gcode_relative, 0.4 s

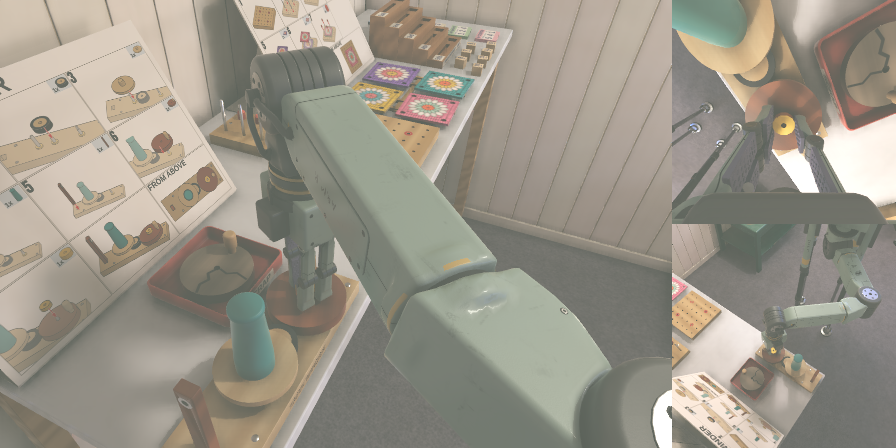R 751 -163 62, 0 0 -100, 65 -76 0, 25. Camera 693 228 485, 4 -76 -64, -100 -6 1

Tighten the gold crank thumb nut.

G91 G1 X0.0 Y-0.2 Z0.0 A0.0 B0.0 C22.7 S39.9
